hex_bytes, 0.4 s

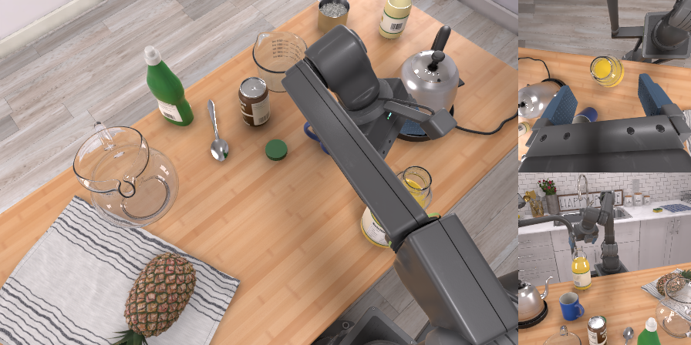R 162 486 265, 52 81 -27, -53 6 -84, 94. Camera 762, -6 89 45, 100 7 0

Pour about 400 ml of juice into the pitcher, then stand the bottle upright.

70783295392FADB701000
